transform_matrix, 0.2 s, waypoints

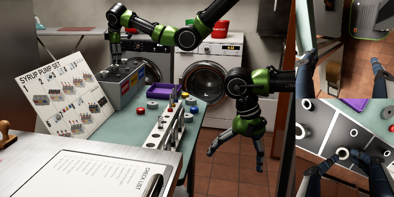R 698 -353 984, 0 1 -100, -53 85 0, 27, tips 0 -23 145, 12 22 147, -12 22 146. L 131 218 846, 25 0 -97, -97 3 -25, 126, tips 0 75 145, 12 -74 147, -12 -74 147. Base. Camera 181 1076 1340, 23 -91 -34, -97 -24 -1
right matrix: -0.845 -0.534 -0.001 0.698 -0.534 0.845 0.005 -0.353 -0.002 0.005 -1.000 0.984; gripper: 0.027; thumb: 0.000 -0.023 0.145; index: 0.012 0.022 0.147; middle: -0.012 0.022 0.146
left matrix: -0.027 -0.967 0.252 0.131 -1.000 0.027 0.000 0.218 -0.007 -0.252 -0.968 0.846; gripper: 0.126; thumb: 0.000 0.075 0.145; index: 0.012 -0.074 0.147; middle: -0.012 -0.074 0.147
base: 0.000 0.000 0.000

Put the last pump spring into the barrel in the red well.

right matrix: -0.781 -0.625 -0.003 0.596 -0.625 0.781 -0.002 -0.234 0.004 0.000 -1.000 0.994; gripper: 0.031; thumb: 0.000 -0.025 0.146; index: 0.012 0.024 0.147; middle: -0.012 0.024 0.147
base: 0.000 0.001 0.000
